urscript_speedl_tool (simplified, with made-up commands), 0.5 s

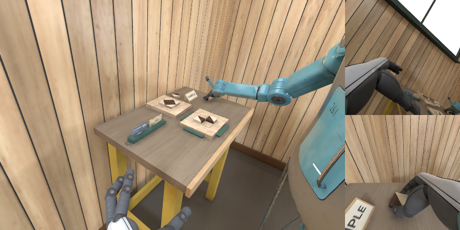R 273 457 1077, -41 73 55, 80 0 60, 25, tips 15 18 125, 15 72 125, 7 43 68. L -6 277 207, 31 12 94, 89 31 -33, 96, tips 15 12 123, 21 -106 124, 4 -106 125. Base. Camera 476, 4 49 87, 100 -8 0

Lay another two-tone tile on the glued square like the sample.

right: speedl(in_tool([0.010, -0.039, -0.047, 0.44, 0.01, -0.46]), a=5)
right: rq_move(229)
right: set_thumb([0.000, 0.000, 0.000])
right: set_index([0.000, 0.000, 0.000])
right: set_middle([0.000, 0.001, -0.006])
left: speedl(in_tool([0.000, 0.000, 0.000, 0.00, 0.00, 0.00]), a=5)
left: rq_move(0)
left: set_thumb([0.000, 0.000, 0.000])
left: set_index([0.000, 0.000, 0.000])
left: set_middle([0.000, 0.000, 0.000])
set_base([0.000, 0.000, 0.000])
